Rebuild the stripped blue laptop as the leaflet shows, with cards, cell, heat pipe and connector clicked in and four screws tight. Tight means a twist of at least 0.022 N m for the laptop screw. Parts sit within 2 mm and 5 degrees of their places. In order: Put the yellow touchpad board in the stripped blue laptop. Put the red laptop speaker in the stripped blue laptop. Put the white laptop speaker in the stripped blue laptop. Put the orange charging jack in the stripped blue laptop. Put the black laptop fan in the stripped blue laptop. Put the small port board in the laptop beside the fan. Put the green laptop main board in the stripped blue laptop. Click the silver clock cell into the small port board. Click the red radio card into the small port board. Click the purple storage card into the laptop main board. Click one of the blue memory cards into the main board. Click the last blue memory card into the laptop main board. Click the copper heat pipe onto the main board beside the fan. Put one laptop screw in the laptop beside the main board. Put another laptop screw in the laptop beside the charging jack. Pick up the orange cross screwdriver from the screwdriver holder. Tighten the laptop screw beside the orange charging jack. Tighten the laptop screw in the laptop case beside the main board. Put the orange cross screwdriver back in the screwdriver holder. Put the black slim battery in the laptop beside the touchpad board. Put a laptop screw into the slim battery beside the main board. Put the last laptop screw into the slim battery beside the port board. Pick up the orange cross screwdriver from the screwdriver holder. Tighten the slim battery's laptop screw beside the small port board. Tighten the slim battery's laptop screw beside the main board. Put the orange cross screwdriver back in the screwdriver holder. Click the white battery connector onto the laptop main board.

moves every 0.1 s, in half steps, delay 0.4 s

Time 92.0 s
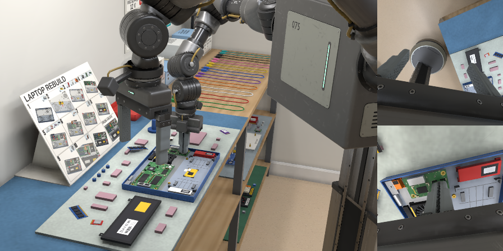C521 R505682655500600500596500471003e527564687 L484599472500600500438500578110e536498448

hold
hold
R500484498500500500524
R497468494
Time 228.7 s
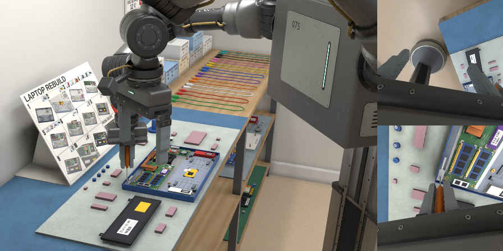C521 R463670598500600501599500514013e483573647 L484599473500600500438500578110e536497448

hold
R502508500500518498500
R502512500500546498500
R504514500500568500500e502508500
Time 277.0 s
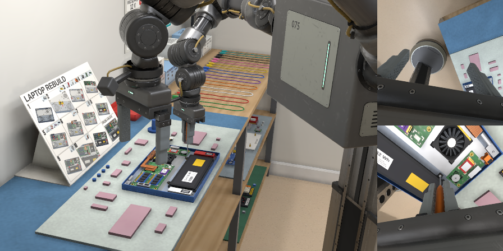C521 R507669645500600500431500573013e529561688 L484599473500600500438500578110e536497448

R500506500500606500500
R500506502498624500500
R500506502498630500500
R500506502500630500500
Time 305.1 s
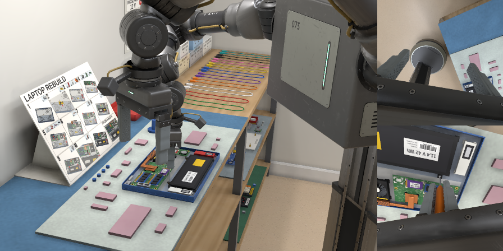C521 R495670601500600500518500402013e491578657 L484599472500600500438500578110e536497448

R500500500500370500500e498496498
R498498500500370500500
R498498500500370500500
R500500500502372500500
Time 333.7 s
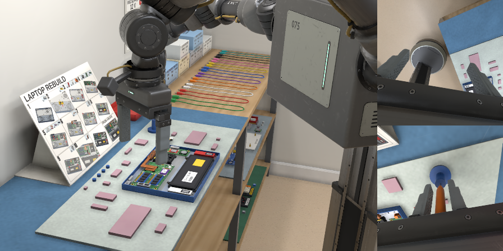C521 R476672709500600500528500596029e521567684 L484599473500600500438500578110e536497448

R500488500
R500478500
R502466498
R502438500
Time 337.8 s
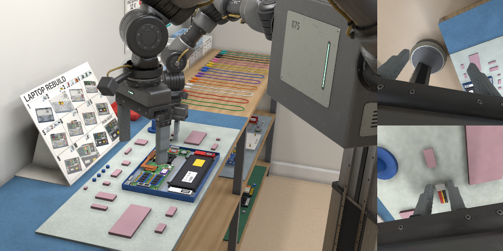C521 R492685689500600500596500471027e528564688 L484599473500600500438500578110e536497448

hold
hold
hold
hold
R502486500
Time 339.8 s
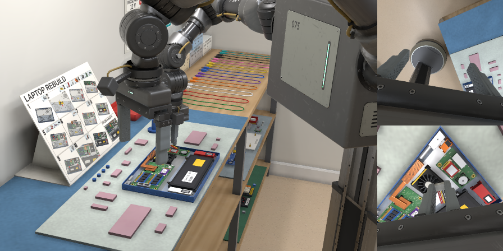C521 R494674646500600500570500571017e521565684 L484599473500600500438500578110e536497448

R503510488
R502504496
R500500500500500500500
hold
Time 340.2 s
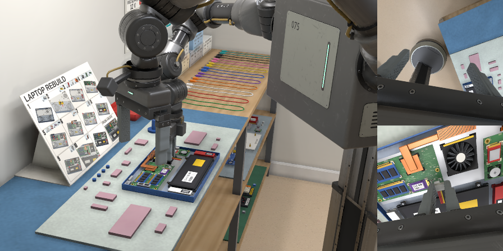C521 R494677628500600501532499595017e507570675 L484599472500600500438500578110e536497448

hold
hold
hold
R500504500
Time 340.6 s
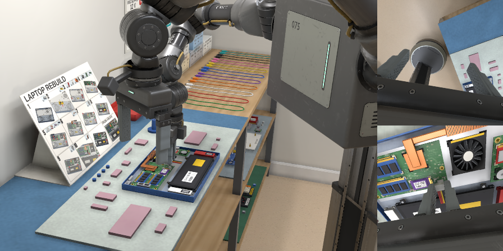C521 R494679627500600500529500596017e506571674 L484599473500600500438500578110e536497448

R500510502
R500514502500498500500
R500514502
R500512500
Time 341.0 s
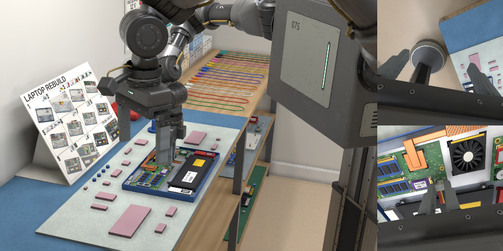C521 R494679627500600500529500596017e506571674 L484599473500600500438500578110e536498448

R500512500
R500510500
R500506500
hold
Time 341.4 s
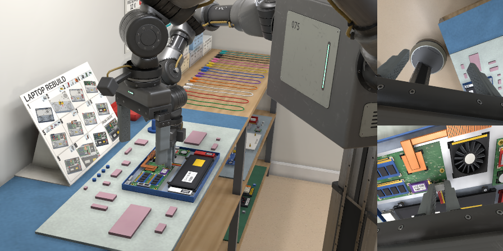C521 R494681627500600500528500596017e506572674 L484599473500600500438500578110e536498448

hold
R500504500
R500502500
R500500500
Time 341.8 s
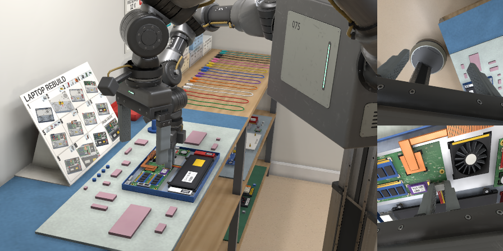C521 R494682627500600500528500596017e506573674 L484599472500600500438500578110e536497448

hold
hold
R500500500502500500515
R500500500502500500506
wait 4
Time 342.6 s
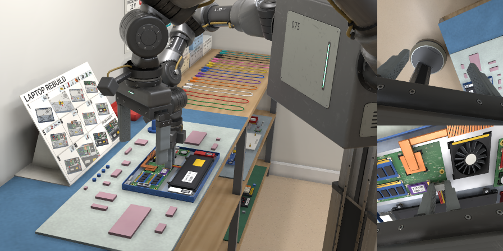C521 R494682627500600500528500596025e506573673 L484599473500600500438500578110e536498448

hold
hold
hold
hold
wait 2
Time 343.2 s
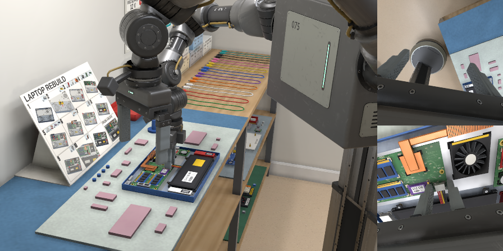C521 R494682627500600501528499596023e505573673 L484599473500600500438500578110e536498448

R500496500
R500490500
R500480500
R500470500
R496452500
R492434501500500500537
R482418503
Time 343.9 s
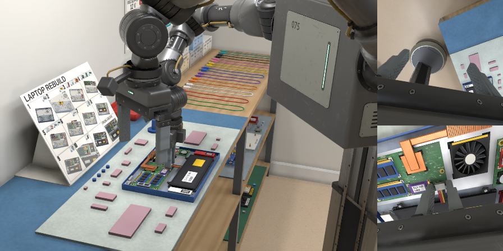C521 R494681627500600501528499596023e505573673 L484599473500600500438500578110e536498448

R474408504
R468398503
R466392503
R465394505
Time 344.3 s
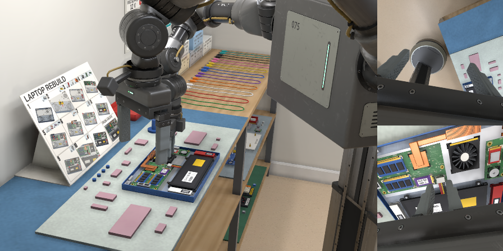C521 R493670628500600500528500596023e508569676 L484599473500600500438500578110e536498448

R470404504
R478430502e500472500
R484454501e494478498
R492478501e496486498
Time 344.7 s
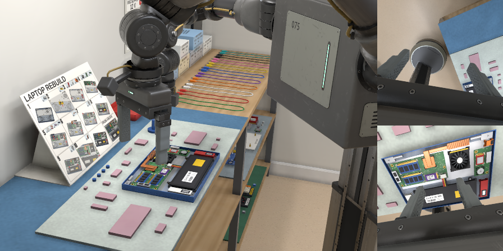C521 R486650628500600500528500596060e511561679 L484599473500600500438500578110e536498448

hold
R500500500
hold
hold
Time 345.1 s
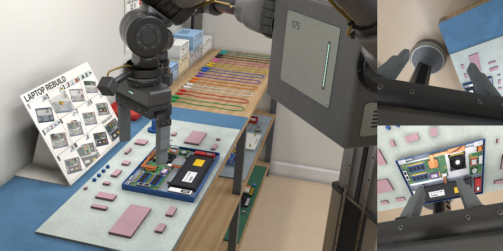C521 R482637629500600500528500596060e511556679 L484599473500600500438500578110e536497448

hold
hold
hold
hold
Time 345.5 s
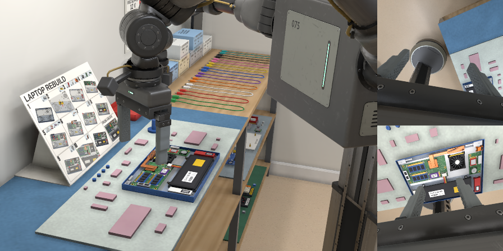C521 R482637629500600500528500596060e511556679 L484599473500600500438500578110e536497448

hold
hold
hold
hold
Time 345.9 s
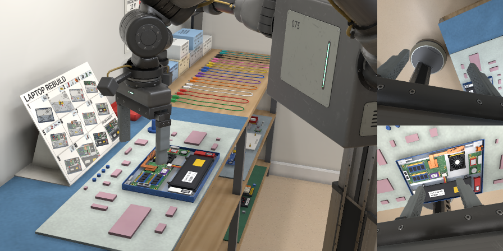C521 R482637629500600501528500596060e511556679 L484599473500600500438500578110e536497448

done
